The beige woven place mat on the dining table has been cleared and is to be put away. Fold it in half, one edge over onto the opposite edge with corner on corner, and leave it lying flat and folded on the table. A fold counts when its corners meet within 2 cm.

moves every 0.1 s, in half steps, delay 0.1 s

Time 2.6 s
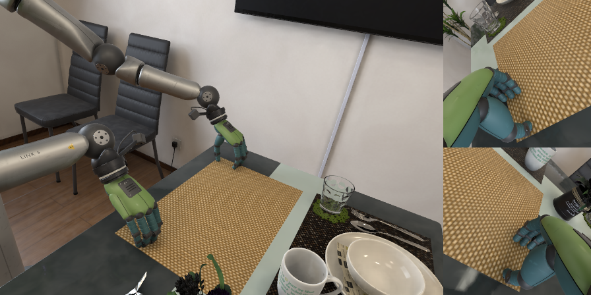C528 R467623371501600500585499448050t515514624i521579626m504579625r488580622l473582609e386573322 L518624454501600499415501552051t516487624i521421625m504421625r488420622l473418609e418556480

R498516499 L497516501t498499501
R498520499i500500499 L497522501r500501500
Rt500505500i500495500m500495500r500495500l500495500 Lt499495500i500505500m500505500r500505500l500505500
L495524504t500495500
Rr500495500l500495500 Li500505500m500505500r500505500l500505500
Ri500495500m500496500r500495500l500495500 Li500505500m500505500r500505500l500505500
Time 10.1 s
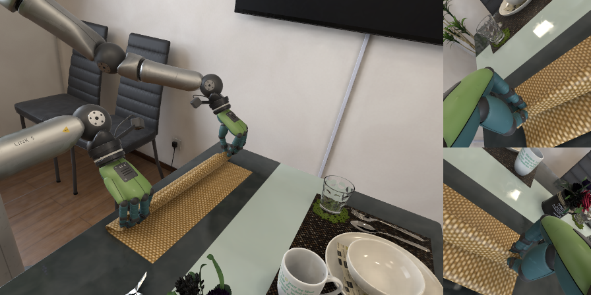C528 R466613370501600499584499445000t516534623i521546624m507545624r487547621l473548609e386572320 L519614451501600499416501555000t516468623i521454624m507455624r488453622l473451609e418555482

R509504494t503526489i498484492r500501501l499501500 L509504494t502472489i498516492l499500500
R509504494t501512497i500499500m497506501r499512503l495511503 L508502495t500486497i500500499m497494501r499490502l496490502
Rt499484503i501530504m498529504r498532504l495532502 L503500499t499513503i502467505m498473505r498470504l496470502
Rt499464502i501547502m499546503r497547500l499542498 Lt499536502i501450502m499450502r499454501l498458498
Rt500461501i499547499m499545500r500534498l503535494 Lt499540501i499457500m499454499r500460498l503464495
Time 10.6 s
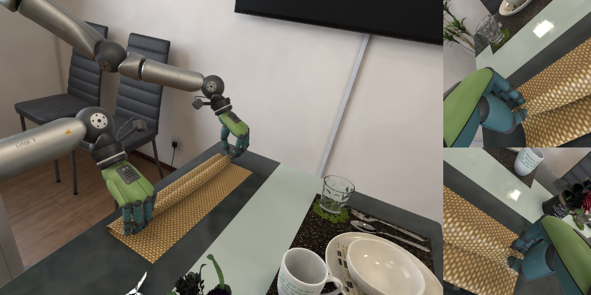C528 R467614369501600499584499445017t515529625i522562628m505562627r486569625l467570613e387572320 L521614451501600499416501554019t516471625i522436628m505439628r486433626l468431612e420554480

Rt500473498i499527497r503517497l504519494 Li498479497m499472496r502477496l503480494
Rm499512497r503509498l503509496 Li499492497r502490497l503490496
hold
R499496502t500499500l500504498 L500498500l501498499
R499482502 L500482500
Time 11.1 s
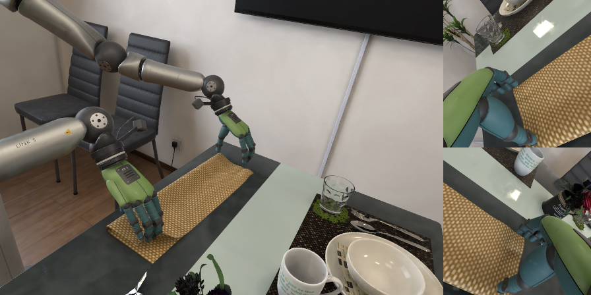C528 R467614369501600499584499445089t515494624i521599626m504599625r488599622l472598606e387572320 L521614450501600499416501555089t515505625i521402625m504401625r488400622l472401605e420554480

R500462500e513488491 L499462502
R497434501l500502499e519482489 L497436505l500499500
R491414503e522480492 L493416507
R477408506502498501500 L484408518
R462414511 L472414532501500503500
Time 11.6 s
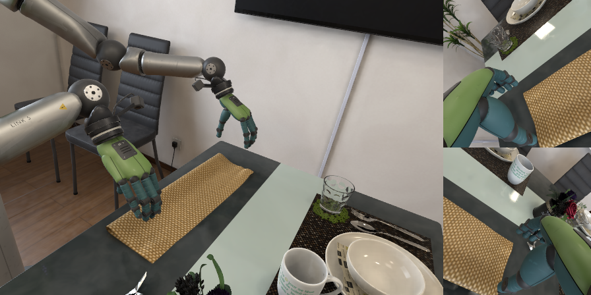C528 R466597370501600500584499445089t515494624i521599626m504599625r488600622l473599605e390569319 L520598452501600499416501555090t515506624i521401625m504401625r488400622l472401605e419554485

R441432517 L460432548
R428448523e502498501 L450450558
R433468523e517474480 L453470555
R441480521e550422449 L458482547
R446490518e564394441 L464490541
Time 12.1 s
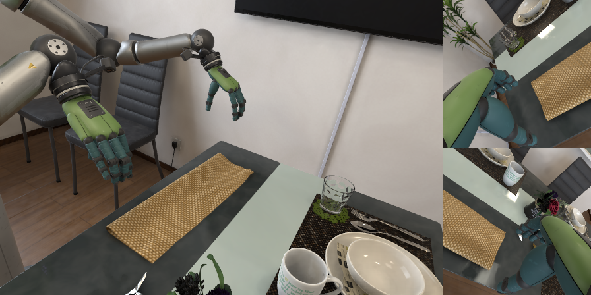C528 R449582375501600500584499446089t515494624i521599626m504599625r488600622l473599605e393566316 L508583465501600500416501554090t515506624i521401625m504401625r488400622l472402605e412555500

R449494512e555404459 L467494540
R451496514501500503500e545422479 L466496538
R464498508e530448491 L475498527
R483500504e514476497 L489498514
hold
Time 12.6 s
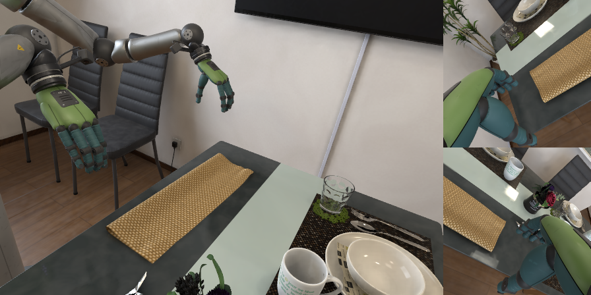C528 R437581378501600500584499446089t515494624i521599626m504599625r488600622l473599605e406543307 L500582474500600500416501554090t515506624i521401625m504401625r488400622l472402605e404558509

hold
hold
hold
hold
hold
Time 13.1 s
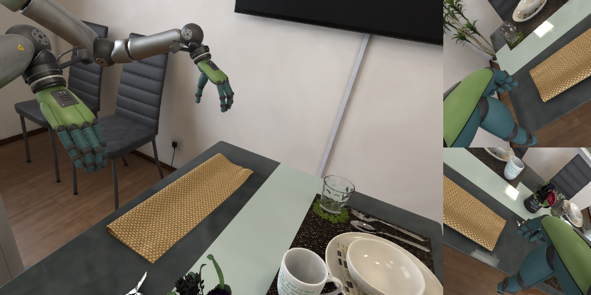C528 R437581378500600500584500446089t515494624i521599626m504599625r488600622l473599605e406543307 L500582474500600500416500555090t515506624i521401625m504401625r488400622l472402605e404558510

hold
hold
hold
hold
hold
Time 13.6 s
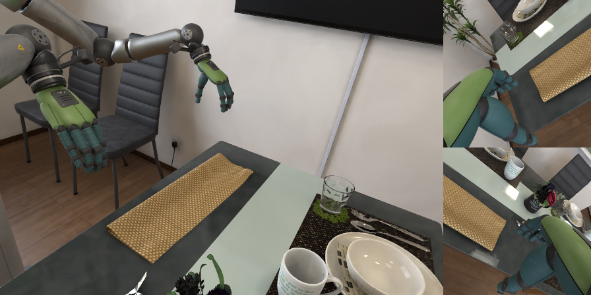C528 R437581378500600500584500446089t515494624i521599626m504599625r488600622l473599605e406543307 L500582474500600500416500555090t515506624i521401625m504401625r488400622l472402605e404558510

done
